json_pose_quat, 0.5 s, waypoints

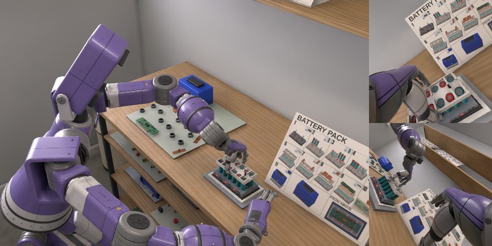R 657 -246 151, 56 48 -68, 21 71 68, 96, tips 15 -12 123, 21 106 124, 4 106 125, -13 107 122. L 618 47 97, 1 0 -100, -84 -54 -1, 43, tips 15 -6 125, 15 -84 125, 6 -45 63, -11 -43 55. Base. Camera 367 -1087 1105, 4 82 -57, 100 -8 -3
{"right": {"position": [0.657, -0.246, 0.151], "rotation": [0.240, 0.205, 0.892, 0.324], "gripper": 0.096, "thumb": [0.015, -0.012, 0.123], "index": [0.021, 0.106, 0.124], "middle": [0.004, 0.106, 0.125], "ring": [-0.013, 0.107, 0.122]}, "left": {"position": [0.618, 0.047, 0.097], "rotation": [0.001, -0.878, 0.479, -0.005], "gripper": 0.043, "thumb": [0.015, -0.006, 0.125], "index": [0.015, -0.084, 0.125], "middle": [0.006, -0.045, 0.063], "ring": [-0.011, -0.043, 0.055]}, "base": [0.000, 0.000, 0.000]}

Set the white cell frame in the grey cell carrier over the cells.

{"left": {"position": [0.618, 0.047, 0.096], "gripper": 0.050, "thumb": [0.015, -0.001, 0.125], "index": [0.015, -0.090, 0.125], "middle": [0.006, -0.045, 0.064], "ring": [-0.010, -0.043, 0.056]}}
